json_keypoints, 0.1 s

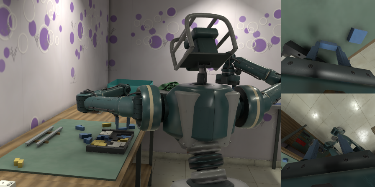R 341 -271 221, -1 0 -100, -78 -62 0, 57. L 498 240 32, 0 0 -100, 15 -99 0, 49. Base. Camera -1118 485 499, 96 -20 -17, -20 -98 3
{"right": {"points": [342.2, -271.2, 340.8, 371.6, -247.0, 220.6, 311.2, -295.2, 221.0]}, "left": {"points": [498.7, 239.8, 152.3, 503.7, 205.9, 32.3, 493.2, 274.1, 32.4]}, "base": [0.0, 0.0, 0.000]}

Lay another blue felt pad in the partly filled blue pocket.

{"left": {"points": [499.2, 239.1, 154.3, 503.5, 210.4, 34.3, 494.6, 268.1, 34.4]}, "base": [0.1, 0.0, 0.000]}
